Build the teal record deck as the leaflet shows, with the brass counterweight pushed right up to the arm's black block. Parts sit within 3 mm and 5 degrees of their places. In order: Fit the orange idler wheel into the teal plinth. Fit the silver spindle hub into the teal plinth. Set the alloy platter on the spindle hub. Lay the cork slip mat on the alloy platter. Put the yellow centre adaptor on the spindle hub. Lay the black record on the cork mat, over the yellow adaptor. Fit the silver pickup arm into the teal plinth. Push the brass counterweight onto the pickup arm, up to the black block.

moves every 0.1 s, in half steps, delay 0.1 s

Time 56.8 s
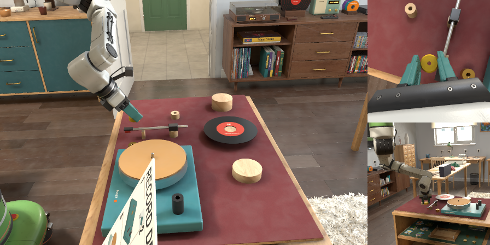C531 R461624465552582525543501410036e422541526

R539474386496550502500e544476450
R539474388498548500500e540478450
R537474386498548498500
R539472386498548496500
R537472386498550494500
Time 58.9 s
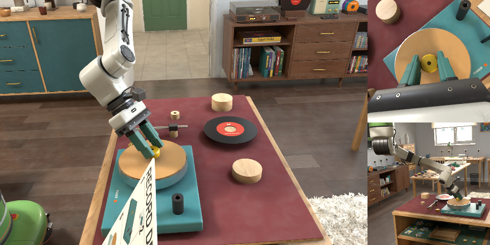C531 R481618404555579472456499410036e442530493

R500510500
hold
hold
R500502500500500502513
hold
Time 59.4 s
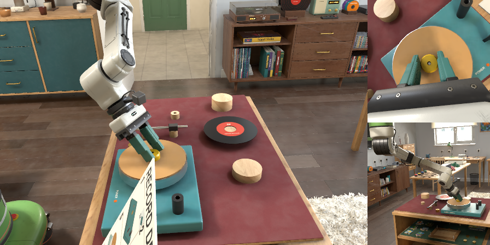C531 R481620404556578472456499410036e442532493

R500500500502500500500
hold
R500500500500500500500
hold
hold
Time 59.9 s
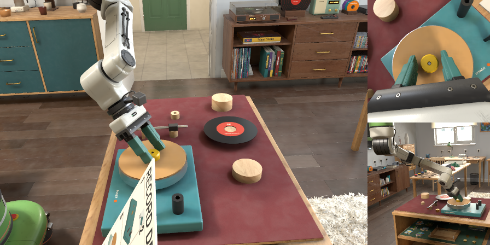C531 R481620405555579473456500410049e442532492

hold
R496474500
R496452504498498500520
R503448524490490498500
R510460544480480499500
R523480563468470498500
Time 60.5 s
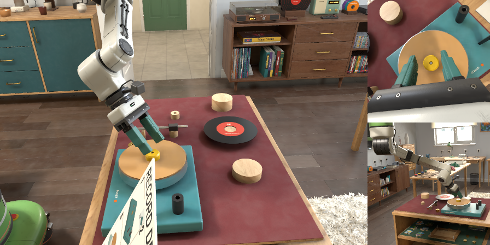C531 R481613406556578472458497409049e442528497

R536498576458462496500
R542510586452458496500
R542510590450456496500
R544510592448458496500
R544508594444460497500
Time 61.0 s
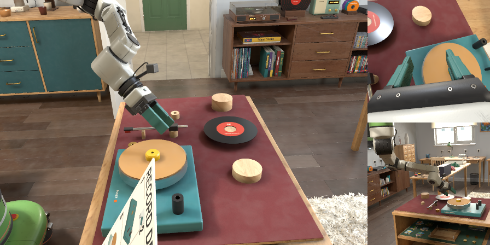C531 R490611426569564466490463408069e425543520

R545508594444462497500
R542508592442464497500
R542512590442466499500
R542514590440470499500
R538518584442472497500
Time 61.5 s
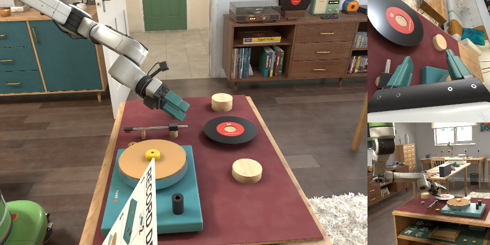C531 R502614451582545464516422440069e400561531

R534524576446474497500
R529532559454480498500
R524538543462486500500
R523540521474492499500
R522534507486496499500
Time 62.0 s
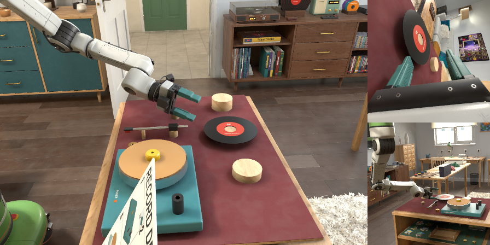C531 R510621469590527465523404485069e390572526

R514522499
hold
R500500500
hold
hold
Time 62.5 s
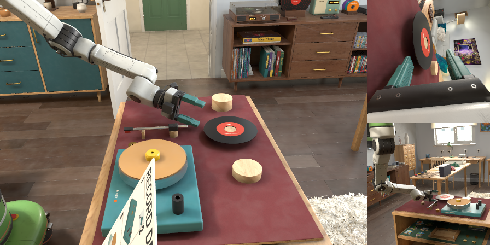C531 R513626470590524465522403491069e392574522

R516502493
R533508486
R539510482
R535508484
R522504491
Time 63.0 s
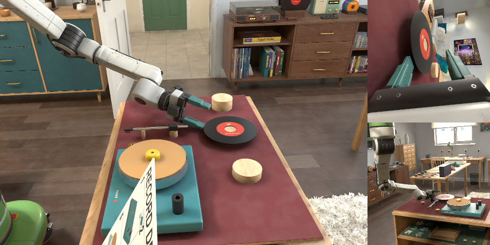C531 R519628467590524464522403491069e398573518

hold
hold
R500498500500500500460
R500500500500500500460
R500500500500500500460
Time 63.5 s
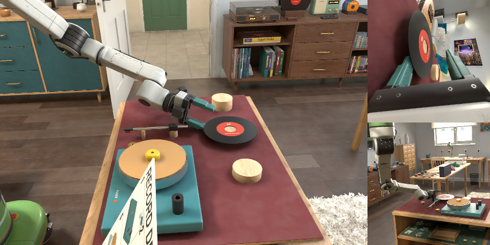C531 R522628466590524465522403491069e401573516

R500498500500500500460
R500498500500500500460
R500498500500500500460
R500500500500500500460
hold
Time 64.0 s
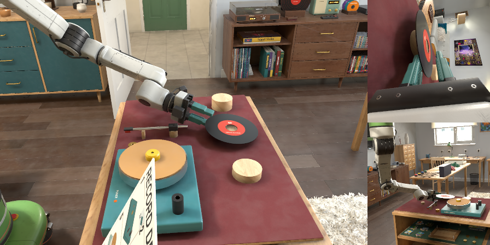C531 R522628466590524465523403491027e401573516

hold
hold
hold
hold
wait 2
R498472500
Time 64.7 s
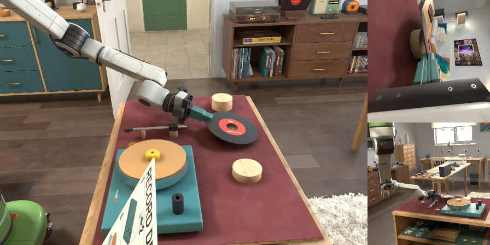C531 R522628466590524465523403491002e401573515

R496446496
R479432483500504498500
R458436462498510496500
R435454443496516494500
R420476428496518494500
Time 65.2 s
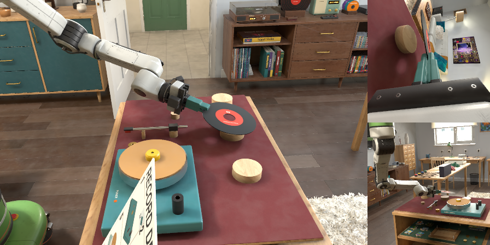C531 R517616462590523462521403491001e397571523

R412488420496520494500
R410490420496522494500
R410492420496522492500
R410492420496522492500
R408490420496522494500
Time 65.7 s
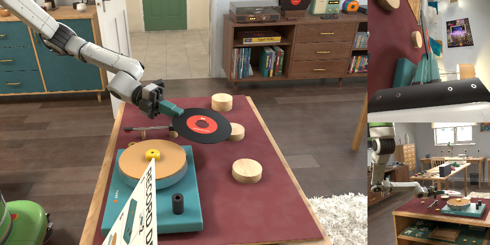C531 R495612443582517446515401491001e385575525

R408490420496522494500
R410492420494520492500
R414496426496520494500
R437508447498514496500
R465520470498508496500
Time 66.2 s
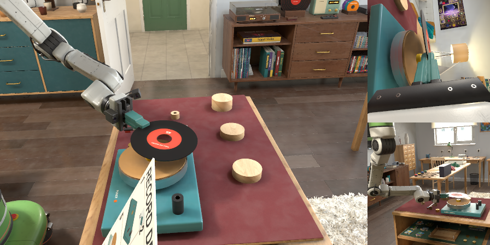C531 R471610422572510431508401493001e377579524

R485516487498504498500
hold
R500500500
hold
hold
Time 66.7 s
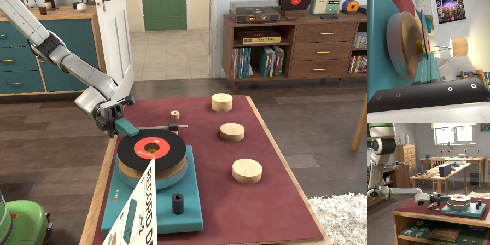C531 R466613418569509428506400494001e376580522

R502508502
R500518502
R500520502
R500516502
R500512502
R500510500
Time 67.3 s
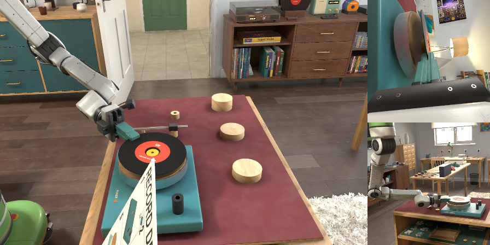C531 R467617418569508428506400494001e375581521

R500506500
hold
hold
R500498500500500500510
R500498500500500500509
hold
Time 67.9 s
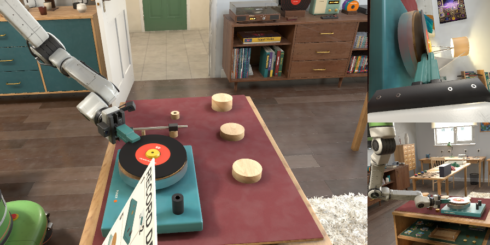C531 R467618418569509428506400494001e375582520

hold
hold
hold
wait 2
R488500511
R475498523
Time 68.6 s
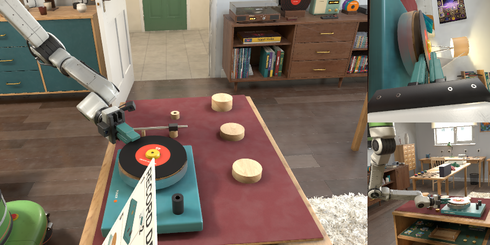C531 R467618418569509428506400494011e375582520

R471490531
R475482529502500500525
R487468529510500500500
R501458530522498499500
R520474537540494498500
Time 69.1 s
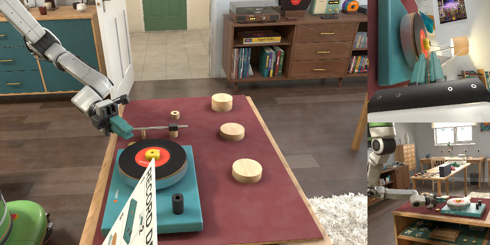C531 R461615425569511429506401491012e370578528

R534500542554492497500e531468529
R542514550564490497500e541470520
R545516554568492497500e553466518
R545514556568494499500e571456517
R545516558570496503500e585448510
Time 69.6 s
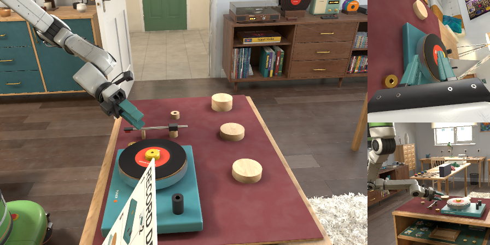C531 R470613437574540446506416446036e380568536

R543516558570498507500e598436503
R543516560568502509500e606428495
R541514558567504511500e605424485
R537510554563504513500e599428475
R530508545553504514500e583440468
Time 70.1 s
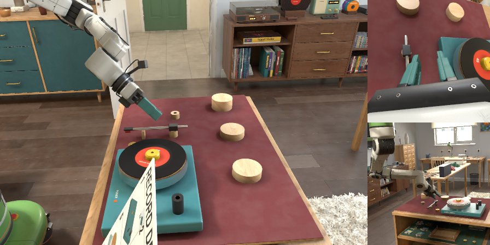C531 R481618453571568480508464407036e405551536

R528508537543504512500e563456469
R521512527530502507500e541474474
R515518517518502505500e525490479
R508514508508500502500
hold
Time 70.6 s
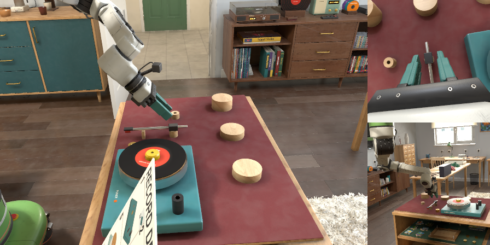C531 R488621461564576503506499400036e419541529

R498500500500500500500
hold
R500500500
R502508500
R508522500
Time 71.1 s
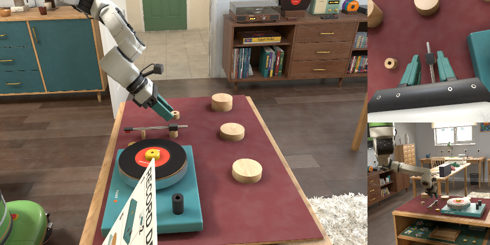C531 R488622462564576504507500400036e420541529

R512534499
R514540501
R512536503500500500464
R510528502
R506518500
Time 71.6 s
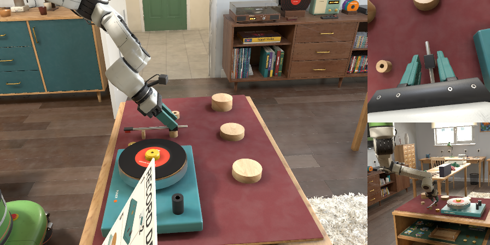C531 R491631462564577504507500400036e420545525

R504508500
hold
hold
hold
hold
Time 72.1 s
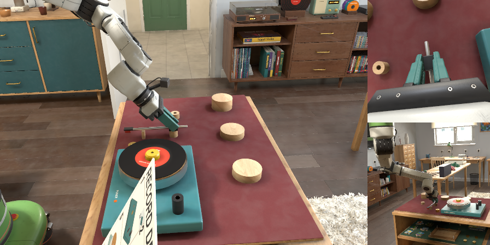C531 R492632462564577504507500400021e420546524

hold
R500480500
R500460498
R500442496
R499436486
R502434458
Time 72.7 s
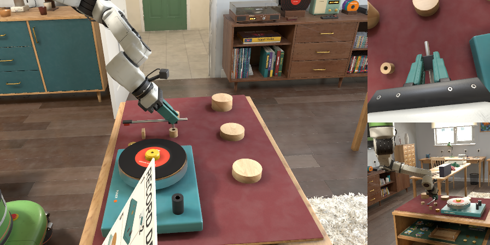C531 R492624461564576504507500400021e421543526

R504440424
R505456402
R507468394
R507478390
R507480390
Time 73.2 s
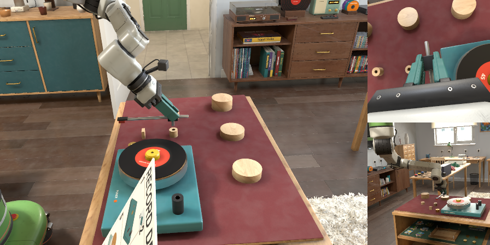C531 R493611439564577504507500400021e431539515

R507484390
R507484388
R507486388
R507486390
R507486390
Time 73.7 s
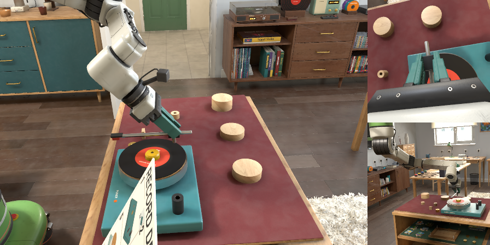C531 R495608410564577504507500400021e440540489

R507488388
R507490388
R507494390
R507506394
R505518404
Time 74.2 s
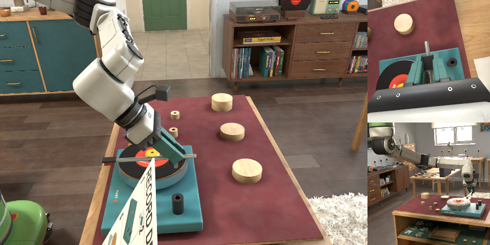C531 R497606378564577504507500400021e440539453

R505528434
R502532466
R502522490
R500508498
hold
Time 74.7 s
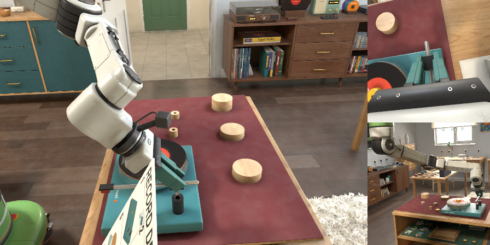C531 R498612369564577504507500400021e436540442

hold
R502510502
R502520502502500500500
R500524500
R500520500
R500522500
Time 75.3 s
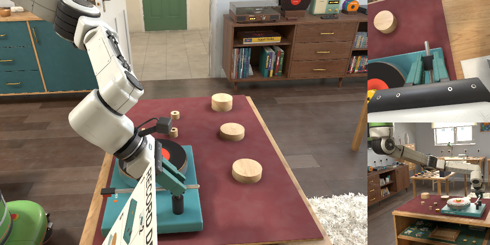C531 R498615369564576505507501400021e434542440

R500522500
R500514500
hold
hold
R500500502500500500512
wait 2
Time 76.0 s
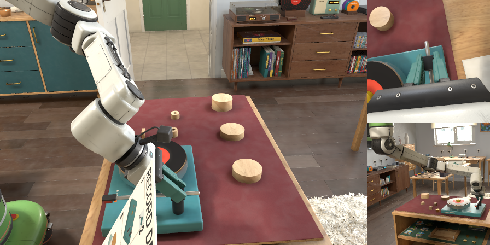C531 R498620369564576505507500400021e433543439

R500500500
hold
hold
hold
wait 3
R498476500
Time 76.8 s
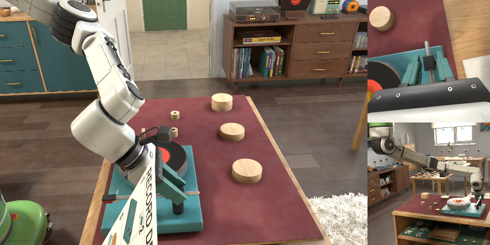C531 R498620369564577505507501400033e433544438

R492452504500500500511e521476523
R477444525500502498500e531480559
R460456552500504496500e530494589
R450476578500504496500e525506609
R446492591500506496500e515512613
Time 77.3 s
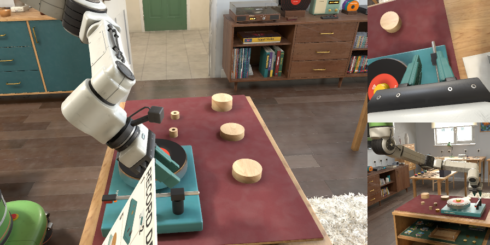C531 R494610374566575503505500400038e438541450

R444502597500506496500e507512612
R447502597500506494500
R447504597500504494500
R447504597500504494500
R447504597502506496500
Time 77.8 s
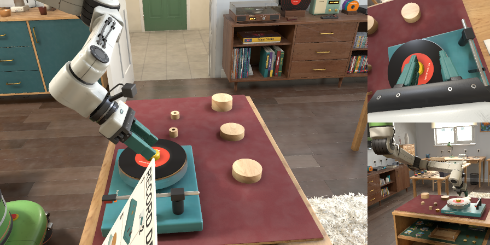C531 R480609398569572499500499400044e440543479

R447506597502506496500
R447510597500506494500
R447514597500506494500
R448522595500504494500
R450532588500504494500
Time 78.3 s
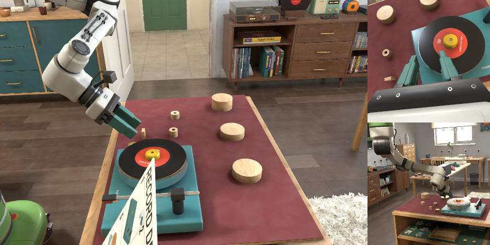C531 R466611424573568495494499400044e434542505

R457552574502506494500
R467566560502506496500
R482562537500504496500
R495546520
R500526506
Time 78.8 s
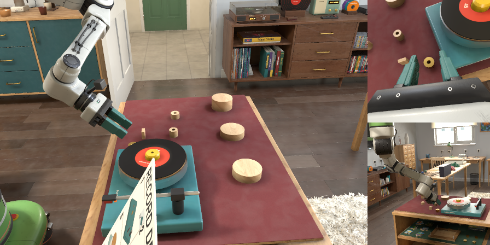C531 R456624441576564492489500401044e426544518

hold
hold
hold
R508514500
R514528497
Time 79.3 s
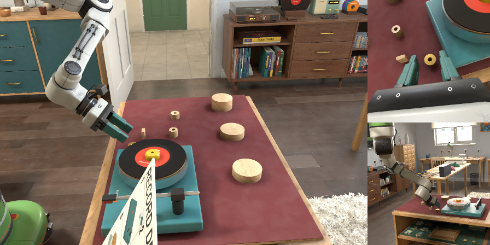C531 R456628442576564491489500401044e425546518

R518536497
R516536497500500500460
R514530499500500500460
R510522500500500500460
R506512500
